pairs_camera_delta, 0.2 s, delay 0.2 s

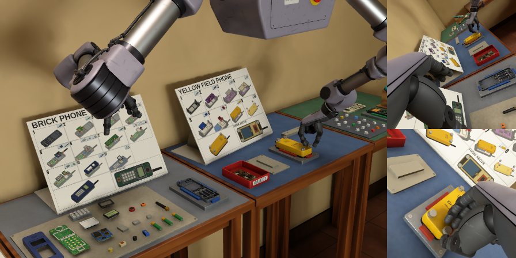R 436 52 1784, 4 93 37, -83 -18 53, 19, tips 15 30 124, 22 63 125, 5 63 125, -11 40 66, -27 38 59. L -208 -20 1387, 16 88 45, -64 45 -63, 96, tips 15 12 123, 26 -105 124, 5 -106 125, -16 -106 122, -40 -102 103. Base. Camera 767, -3 -93 -36

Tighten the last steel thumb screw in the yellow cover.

R: position x=+0 y=+0 z=-1 rotation rx=-1.7 ry=-34.6 rz=-13.6 grip=-1 thumb thumb_x=+0 thumb_y=+0 thumb_z=+0 index index_x=+0 index_y=+0 index_z=+0 middle middle_x=+0 middle_y=+0 middle_z=+0 ring ring_x=+0 ring_y=+0 ring_z=+0 little little_x=+0 little_y=+0 little_z=+0 | L: position x=+0 y=+0 z=+0 thumb thumb_x=+0 thumb_y=+0 thumb_z=+0 middle middle_x=+0 middle_y=+0 middle_z=+0
